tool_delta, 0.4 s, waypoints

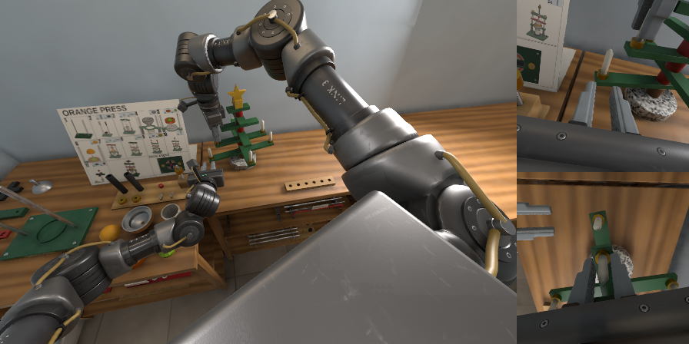R -162 419 534, 0 100 0, -42 0 91, 21. L -186 481 439, -16 31 94, 99 0 17, 20. Camera 591, 0 76 65, 100 0 0

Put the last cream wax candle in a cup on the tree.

R500500492499500500505 L502499494500499500540
